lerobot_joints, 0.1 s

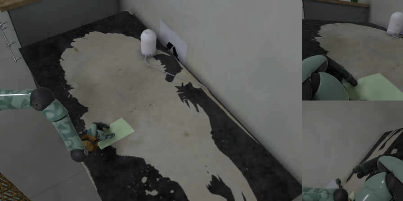R joints 120 64 27 119 59 -44 -62, 358 -84 163, -24 96 15, 97 25 -6, 81, tips 13 -10 103, 18 89 104, 3 90 105. L joints 110 6 19 85 94 80 38, 446 309 10, 57 54 -62, 69 -72 0, 17, tips 14 -18 104, 13 -59 105, 5 -36 59. Torso joints 536. Camera 754 -357 1051, -14 63 -77, 97 23 1
{"right_j1.pos": 120.0, "right_j2.pos": 63.7, "right_j3.pos": 27.3, "right_j4.pos": 118.8, "right_j5.pos": 59.5, "right_j6.pos": -44.5, "right_j7.pos": -62.5, "right_grip.pos": 100, "right_thumb_x.pos": 12.6, "right_thumb_y.pos": -10.3, "right_thumb_z.pos": 103.3, "right_index_x.pos": 17.8, "right_index_y.pos": 89.0, "right_index_z.pos": 104.3, "right_middle_x.pos": 3.4, "right_middle_y.pos": 89.6, "right_middle_z.pos": 105.3, "left_j1.pos": 109.7, "left_j2.pos": 5.9, "left_j3.pos": 18.8, "left_j4.pos": 84.8, "left_j5.pos": 93.5, "left_j6.pos": 80.2, "left_j7.pos": 37.9, "left_grip.pos": 21, "left_thumb_x.pos": 13.6, "left_thumb_y.pos": -18.1, "left_thumb_z.pos": 104.4, "left_index_x.pos": 13.3, "left_index_y.pos": -59.2, "left_index_z.pos": 105.2, "left_middle_x.pos": 5.2, "left_middle_y.pos": -36.2, "left_middle_z.pos": 59.1, "t1.pos": 536.0}

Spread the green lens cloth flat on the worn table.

{"right_j1.pos": 120.1, "right_j2.pos": 63.7, "right_j3.pos": 27.4, "right_j4.pos": 118.8, "right_j5.pos": 59.5, "right_j6.pos": -44.5, "right_j7.pos": -62.5, "right_grip.pos": 100, "right_thumb_x.pos": 12.6, "right_thumb_y.pos": -10.3, "right_thumb_z.pos": 103.3, "right_index_x.pos": 17.8, "right_index_y.pos": 89.0, "right_index_z.pos": 104.3, "right_middle_x.pos": 3.4, "right_middle_y.pos": 89.6, "right_middle_z.pos": 105.3, "left_j1.pos": 109.5, "left_j2.pos": 5.8, "left_j3.pos": 18.9, "left_j4.pos": 84.4, "left_j5.pos": 93.6, "left_j6.pos": 80.2, "left_j7.pos": 37.8, "left_grip.pos": 16, "left_thumb_x.pos": 12.6, "left_thumb_y.pos": -21.1, "left_thumb_z.pos": 103.4, "left_index_x.pos": 13.2, "left_index_y.pos": -56.0, "left_index_z.pos": 105.1, "left_middle_x.pos": 5.1, "left_middle_y.pos": -36.2, "left_middle_z.pos": 57.6, "t1.pos": 535.9}
